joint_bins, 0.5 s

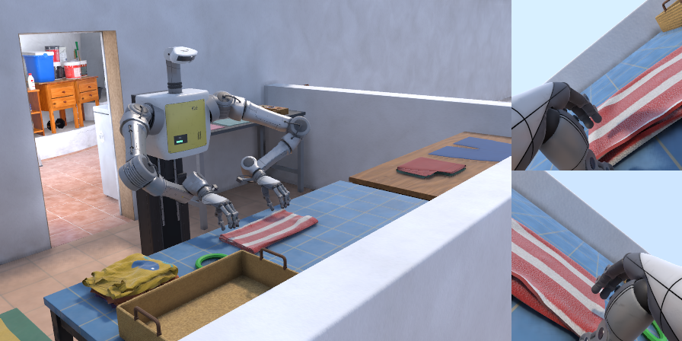R joints 62 44 -116 128 -15 -95 125, 508 -111 49, 40 0 -91, 91 0 40, 59, tips 12 13 134, 25 88 136, 7 88 135, -11 89 132. L joints 54 55 -111 129 -22 -88 120, 506 169 49, 40 1 -91, -91 0 -40, 59, tips 12 -13 134, 25 -88 135, 7 -89 135, -12 -89 131. Torso joints 747. Base. Camera 1906 -1326 810, -69 67 -28, 71 71 -3

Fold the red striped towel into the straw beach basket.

126 125 124 118 125 133 133 144 128 128 128 128 128 128 128 128 128 128 128 128 125 124 125 118 125 133 133 146 128 128 128 128 128 128 128 128 128 128 128 128 129 128 128 128
